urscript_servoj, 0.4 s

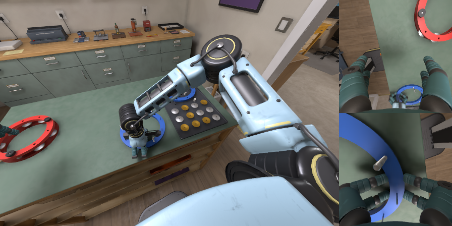R joints 108 16 -121 109 -80 60 108, 381 -22 -6, 0 0 -100, -93 37 0, 21, tips 19 -18 108, 19 19 108, -19 20 109, -19 -18 109. L joints 125 70 -107 104 -75 102 22, 437 343 199, 0 0 -100, 98 -21 0, 112, tips 19 66 131, 19 -66 131, -19 -66 131, -19 66 131. Torso joints 680. Base. Head -26 49. Camera 123 -33 497, 59 -29 -76, -44 -90 0
servoj([1.8903, 0.2829, -2.1084, 1.9108, -1.4033, 1.0548, 1.8787]) # right
rq_move(207) # right
set_thumb([0.019, -0.018, 0.108]) # right
set_index([0.019, 0.019, 0.108]) # right
set_middle([-0.019, 0.020, 0.109]) # right
set_ring([-0.019, -0.018, 0.109]) # right
servoj([2.1748, 1.2210, -1.8712, 1.8165, -1.3109, 1.7817, 0.3763]) # left
rq_move(0) # left
set_thumb([0.019, 0.066, 0.131]) # left
set_index([0.019, -0.066, 0.131]) # left
set_middle([-0.019, -0.066, 0.131]) # left
set_ring([-0.019, 0.066, 0.131]) # left
set_torso([0.680])
set_base([0.000, 0.000, 0.0000])
set_head([-0.4598, 0.8561])

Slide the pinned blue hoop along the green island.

servoj([1.9453, 0.3126, -2.0559, 1.9327, -1.3397, 1.1129, 1.8573]) # right
rq_move(175) # right
set_thumb([0.019, -0.026, 0.110]) # right
set_index([0.019, 0.027, 0.111]) # right
set_middle([-0.019, 0.027, 0.111]) # right
set_ring([-0.019, -0.027, 0.110]) # right
